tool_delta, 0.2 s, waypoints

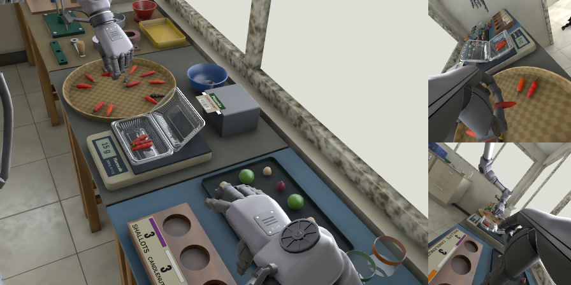R 57 545 411, -24 86 44, -40 -50 76, 96, tips 15 -12 123, 26 105 124, 5 106 125, -16 106 122, -40 102 103. L -237 625 986, -1 100 1, -66 -1 75, 0, tips 15 -35 108, 22 -56 110, 5 -45 64, -12 -41 58, -28 -39 53. Base. Camera 1432, 4 65 76, 100 -6 0

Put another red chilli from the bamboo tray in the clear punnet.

R500499499500500500500 L517434495501500497499t500497499i500503498m500500500r500500500l500501501 B500500500
